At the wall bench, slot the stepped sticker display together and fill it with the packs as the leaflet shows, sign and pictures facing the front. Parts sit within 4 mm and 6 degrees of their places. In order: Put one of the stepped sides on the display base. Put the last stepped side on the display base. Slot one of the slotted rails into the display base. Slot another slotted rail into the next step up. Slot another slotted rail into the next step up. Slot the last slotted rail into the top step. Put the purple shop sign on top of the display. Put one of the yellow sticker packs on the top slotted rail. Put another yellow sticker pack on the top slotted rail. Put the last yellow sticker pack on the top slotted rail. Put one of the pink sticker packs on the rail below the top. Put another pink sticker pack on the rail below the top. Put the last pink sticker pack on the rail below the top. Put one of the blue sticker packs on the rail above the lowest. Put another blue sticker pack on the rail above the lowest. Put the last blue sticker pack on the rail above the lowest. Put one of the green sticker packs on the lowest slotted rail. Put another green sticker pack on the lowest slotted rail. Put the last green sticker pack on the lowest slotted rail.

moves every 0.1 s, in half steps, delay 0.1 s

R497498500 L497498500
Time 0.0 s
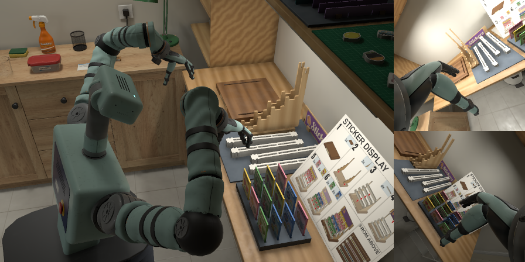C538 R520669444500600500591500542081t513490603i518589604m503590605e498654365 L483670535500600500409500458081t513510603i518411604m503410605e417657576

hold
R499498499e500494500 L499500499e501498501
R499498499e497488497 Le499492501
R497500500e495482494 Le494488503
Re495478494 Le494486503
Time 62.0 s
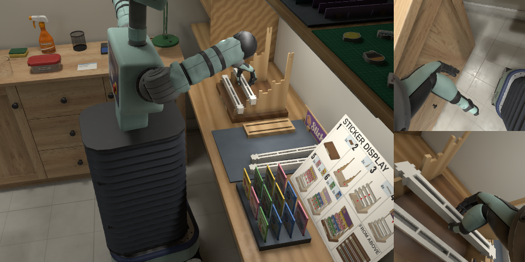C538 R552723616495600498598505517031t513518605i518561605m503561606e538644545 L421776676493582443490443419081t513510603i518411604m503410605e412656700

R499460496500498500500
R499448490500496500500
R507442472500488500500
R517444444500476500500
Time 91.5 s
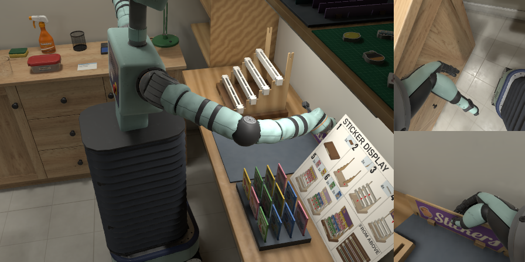C538 R618729542489579560598500518003t513533604i518549605m503548606e535682478 L421775675493582443490443419081t513510603i518411604m503410605e412656700

Rt500502500i500497500m500497500
Rt500503499i500497499m501495498
Rt499505499i499494498m501495498
Rt499507498m501495497
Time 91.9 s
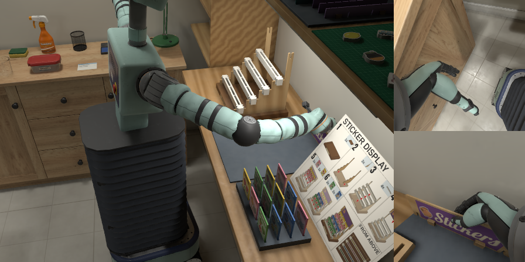C538 R618729542489579560598500518001t513533605i518547605m504546606e535682478 L421775675493582443490443419081t513510603i518411604m503410605e412656700

hold
Rm499496498
R499496499
R499484499
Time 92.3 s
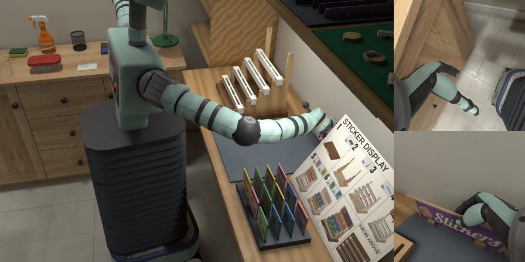C538 R618729542489579560598500518000t513533605i518545605m503545605e535682478 L421775675493582443490443419081t513510603i518411604m503410605e412656700

R497470500
R496450504e502468496
R494432514e503458497
R490424539e508456506
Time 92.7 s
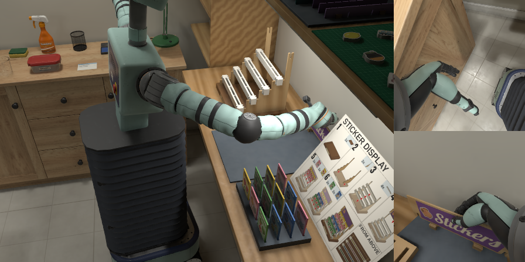C538 R617720543489579560598500518000t512533605i517546605m503545605e535676477 L421775675493582443490443419081t513510603i518411604m503410605e412656700

R487426563e515458519
R487428577e519460529
R486430583e518460535
R484434583
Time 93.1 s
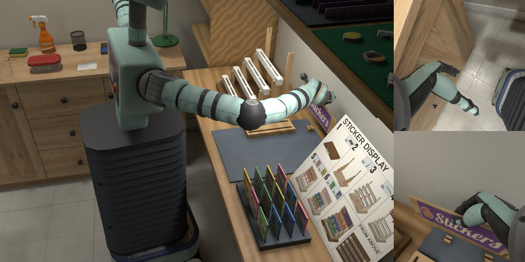C538 R615705559489579560598500518000t512533605i517546605m503545605e539666482 L421776675493582443490443419081t513510603i518411604m503410605e412656700

R482434581
R479434581
R479434581
R479434581501500499500
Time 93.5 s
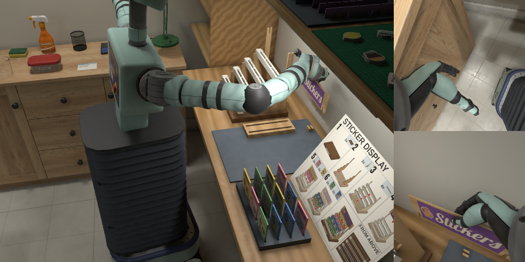C538 R611691578489579560598500518000t512533605i517546605m503545605e542659492 L421775675493582443490443419081t513510603i518411604m503410605e412656700

R478432580501502499500
R475432580
R474434578501502499500e506460560
R472434577e503456565
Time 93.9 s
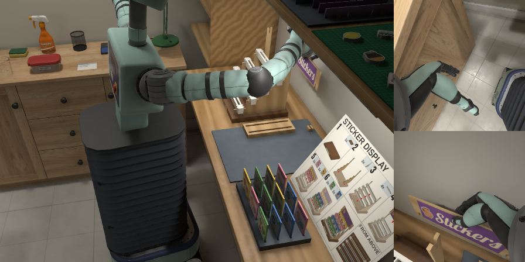C538 R606677596490579561599499517000t512533605i517546605m503545605e544651505 L421776676493582443490443419081t513510603i518411604m503410605e412656700

R470432576501502499500e499464564
R464430573e497466562
R459434570e490464560
R451434561
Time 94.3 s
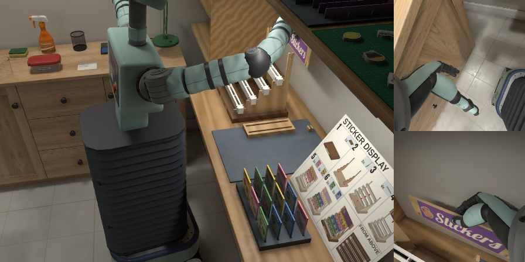C538 R599662613491579561599499516000t512533605i517546605m503545605e543642518 L421776676493582443490443419081t513510603i518411604m503410605e412656700

R444440551
R445456531
R454476512
R474496502
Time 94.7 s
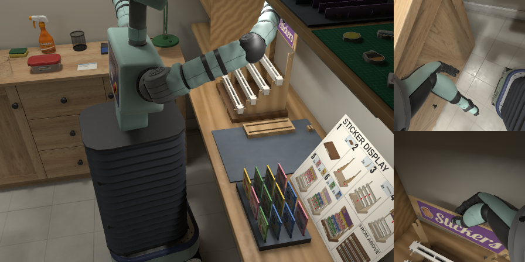C538 R587653621491579561599498516000t512533605i517546605m503545605e540635523 L421776676493582443490443419081t513510603i518411604m503410605e412656700

R490510498
R499510496
hold
hold
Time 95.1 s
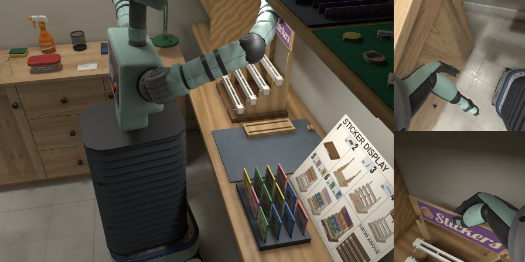C538 R587655622491579561599498516000t512533605i517546605m503545605e540636522 L421776676493582443490443419081t513510603i518411604m503410605e412656700

hold
R497496497
hold
R499496496
hold
R499496496
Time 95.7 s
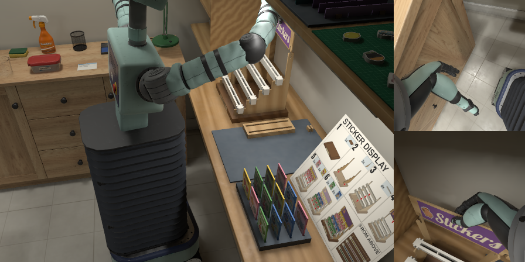C538 R587655621491579561599498516000t512533605i517546605m503545605e540636522 L421776676493582443490443419081t513510603i518411604m503410605e412656700

hold
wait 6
Re504512502
R497498497e515538508
R497498497e521556511
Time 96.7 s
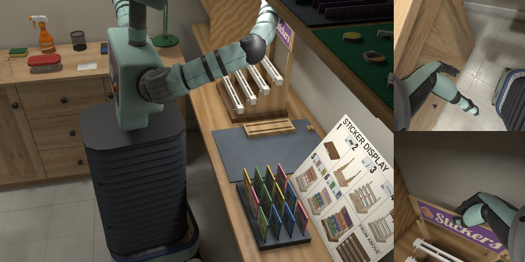C538 R587655621491579561599498516000t512533605i517546605m503545605e542639522 L421776676493582443490443419081t513510603i518411604m503410605e412656700

Re519566518
Re516566523
Re511566530
Re507568531
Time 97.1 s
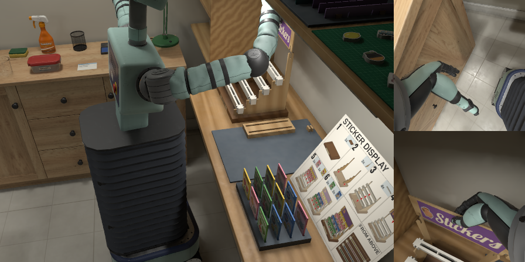C538 R587655621491579561599499516000t512533605i517546605m503545605e545650525 L421775676493582443490443419081t513510603i518411604m503410605e412656700

Re502564541
Re496562547
Re491558552
R497498497e490544542
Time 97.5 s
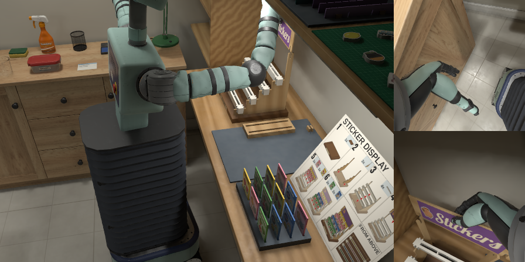C538 R587655621491579561599499516000t512533605i517546605m503545605e545667536 L421775676493582443490443419081t513510603i518411604m503410605e412656700

Re493520522
hold
hold
hold
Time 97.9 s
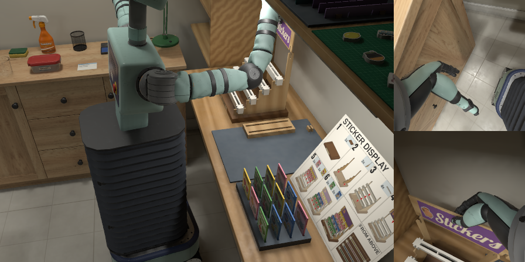C538 R587655621491579561599499516000t512533605i517546605m503545605e544670538 L421775676493582443490443419081t513510603i518411604m503410605e412656700

R499498499501498499500
R497500500503494497500
R497500500503492497500
R497500500503492497500
R496502498
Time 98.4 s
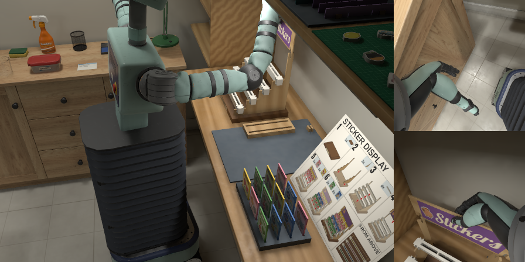C538 R587656622490578562598497520000t512533605i517546605m503545605e544671538 L421776676493582443490443419081t513510603i518411604m503410605e412656700

R497504497
R497510497
R497516497
R499524496
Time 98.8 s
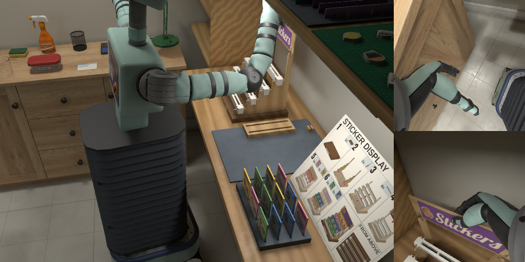C538 R586658622489578562598496521000t512533605i517546605m503545605e544673537 L421776676493582443490443419081t513510603i518411604m503410605e412656700

R499526496
R497526497
R499526499
R499526499
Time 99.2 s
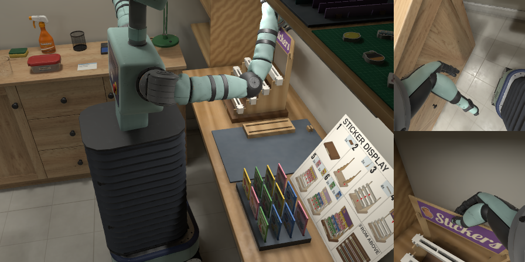C538 R586665622489577562598496521000t512533605i517546605m503545605e544679536 L421775676493582443490443419081t513510603i518411604m503410605e412656700

R497520497
R499510496
hold
hold
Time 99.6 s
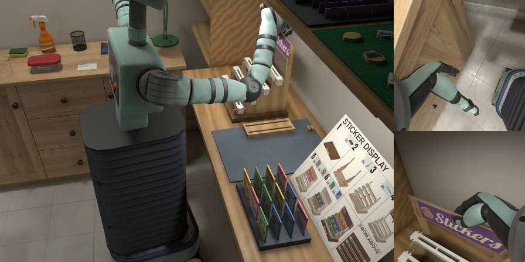C538 R586669622489577562598496521000t512533605i517546605m503545605e543681535 L421776676493582443490443419081t513510603i518411604m503410605e412656700

R497496497
hold
hold
Rt500501499i500498499m501500500 L490504498501500499500
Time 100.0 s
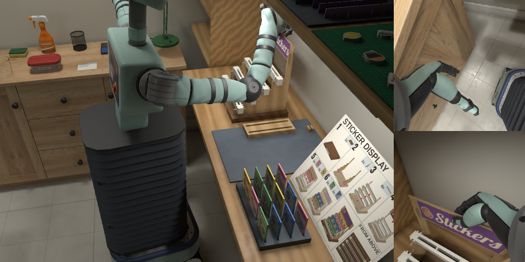C538 R586669622489578562598496521000t512533605i517546605m503545605e543681535 L421776676493582443490443419081t513510603i518411604m503410605e412656700

Rt499500500i500499500m500499500 L482510498504502499500
Rt500499500i500501500m500501500 L483512496509504498500e490518501
Rt500499500i500502500m499502500 L489508497512504495500e478518496
Rt500498500i500503500m500503500 L490506492513506494500e466516493
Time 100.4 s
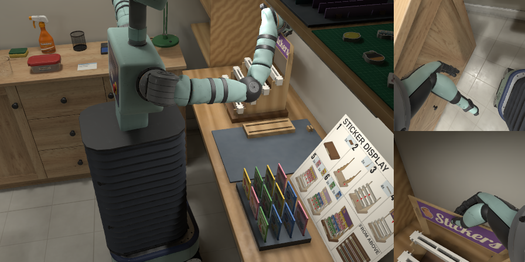C538 R586669622489578562598496522002t512531605i518546605m503546605e543681535 L419778676493584446488446417081t513510603i518411604m503410605e411659701

Rt500498500i500503500m500503500 L490506492513506494500e458516490
R499486496t500495500i500506500m500506500 L487508495522508491500e448526485
R497472497m500505500 L485512495530510489500e434536479
R497458497i500503500 L485514489533512486500e429546473
